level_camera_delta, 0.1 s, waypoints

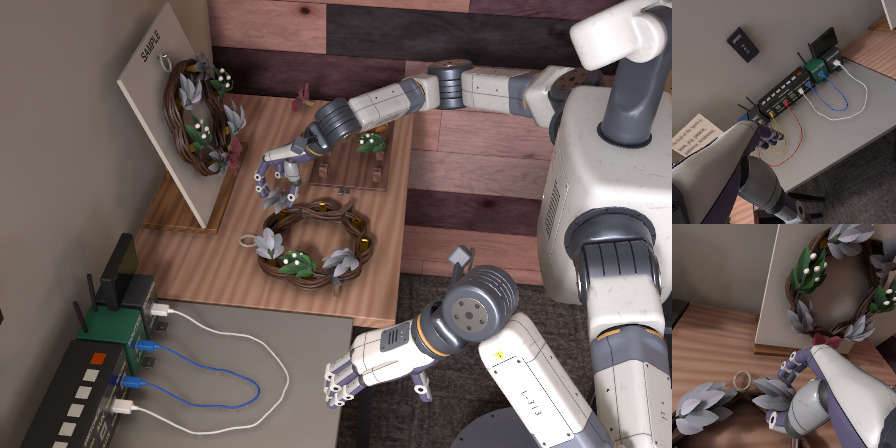R -111 1053 1281, -15 96 -22, -84 0 54, 43, tips 15 17 124, 23 74 125, 7 75 125, -10 43 56, -22 42 51. L 67 857 648, 0 100 0, 99 0 -12, 96, tips 15 12 123, 21 -106 124, 4 -106 125, -13 -107 122, -28 -104 102. Base. Camera 1141, 1 66 75, 100 -1 0

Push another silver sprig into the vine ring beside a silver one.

R500499499500500500486t501513498i499494499m499493498r500500500l500500500 L500500500 B500500500
